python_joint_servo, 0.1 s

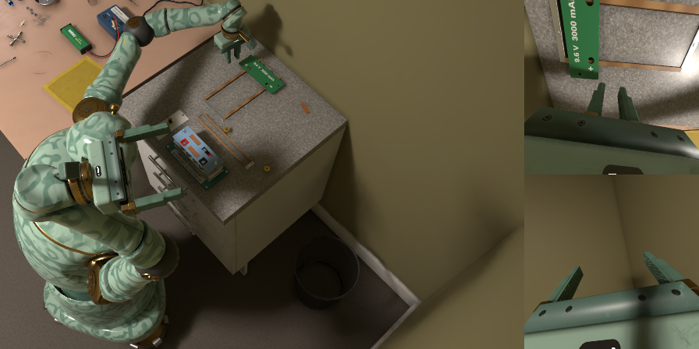R joints 169 11 -18 71 101 -165 -89, 349 -234 745, 99 3 10, 3 -100 -2, 110. L joints 122 64 -92 74 -130 124 -101, 589 488 72, 0 0 -100, -93 -37 0, 24. Torso joints 126. Base. Camera 378 -656 1508, 13 43 -89, 98 -22 4
right.servo_j([2.948, 0.197, -0.307, 1.234, 1.757, -2.875, -1.546])
right.gripper.move(0.110)
left.servo_j([2.138, 1.119, -1.614, 1.295, -2.272, 2.159, -1.767])
left.gripper.move(0.024)
torso.move(0.126)
base.move(0.000, 0.000, 0.000)

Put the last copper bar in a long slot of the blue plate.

right.servo_j([2.948, 0.198, -0.308, 1.234, 1.758, -2.876, -1.546])
left.servo_j([2.134, 1.030, -1.644, 1.026, -2.270, 2.117, -1.944])
